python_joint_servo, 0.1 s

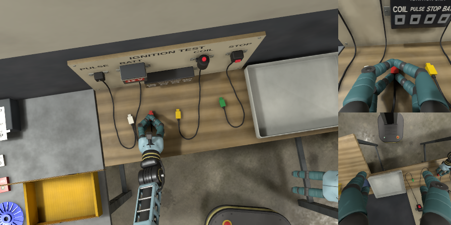R joints 114 4 -87 81 113 -98 -11, 407 64 442, 0 0 -100, 0 100 0, 112, tips 19 -66 131, 19 66 131, -19 66 131, -19 -66 131. L joints 24 57 -61 60 -80 -14 -112, 570 507 37, 87 10 -48, 12 -99 0, 0, tips 19 4 128, 19 -5 130, -19 -8 131, -19 9 131. Torso joints 860. Base. Camera 433 425 1317, 13 2 -99, 7 -100 -1
right.servo_j([1.982, 0.071, -1.514, 1.413, 1.965, -1.713, -0.188])
right.gripper.move(0.112)
right.move_thumb(0.019, -0.066, 0.131)
right.move_index(0.019, 0.066, 0.131)
right.move_middle(-0.019, 0.066, 0.131)
right.move_ring(-0.019, -0.066, 0.131)
left.servo_j([0.417, 1.001, -1.062, 1.055, -1.393, -0.236, -1.949])
left.gripper.move(0.000)
left.move_thumb(0.019, 0.004, 0.128)
left.move_index(0.019, -0.005, 0.130)
left.move_middle(-0.019, -0.008, 0.131)
left.move_ring(-0.019, 0.009, 0.131)
torso.move(0.860)
base.move(0.000, 0.000, 0.000)

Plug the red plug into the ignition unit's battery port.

right.servo_j([1.982, 0.072, -1.514, 1.415, 1.965, -1.712, -0.187])
left.servo_j([0.498, 1.149, -1.165, 1.303, -0.806, -0.307, -2.435])
left.move_thumb(0.019, -0.031, 0.096)
left.move_index(0.019, 0.042, 0.069)
left.move_middle(-0.019, 0.042, 0.067)
left.move_ring(-0.019, -0.042, 0.068)
